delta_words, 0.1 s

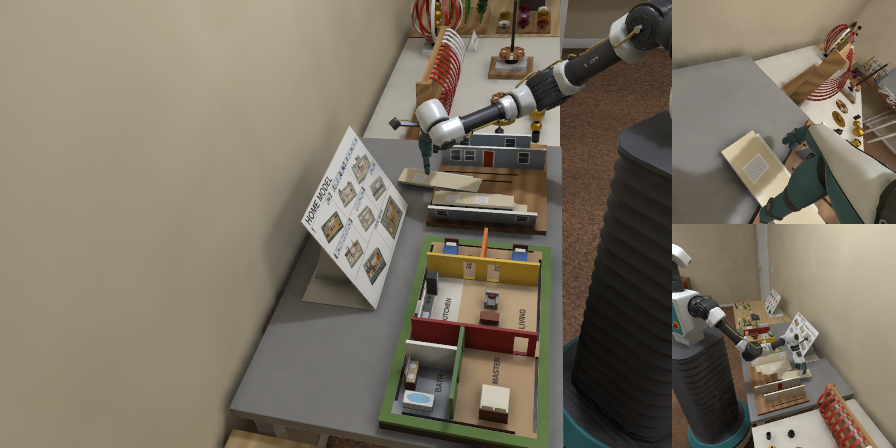R 155 997 1501, -1 100 -8, 10 8 99, 92, tips 15 -7 125, 23 100 125, 7 100 125, -10 40 66, -22 39 60. Base. Camera 1078, -7 62 78, 99 12 0

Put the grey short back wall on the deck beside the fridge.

R down 4 away 3 tipaway 3 cw 10 tipright 1 open 1i500500500m500500500r500501499l500500500 B500500500
